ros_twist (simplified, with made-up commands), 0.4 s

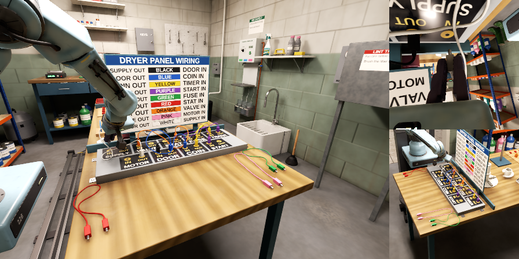R 417 127 86, -29 52 -81, -88 -47 2, 11. Base. Camera 445 -574 358, 40 85 -35, 91 -42 1

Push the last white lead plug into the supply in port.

twist: {linear: {x: -0.002, y: 0.003, z: -0.037}, angular: {x: 0.02, y: 0.00, z: 0.00}}
gripper: {position: 0.000}
cmd_vel: {linear: {x: 0.000, y: 0.000}, angular: {z: 0.000}}
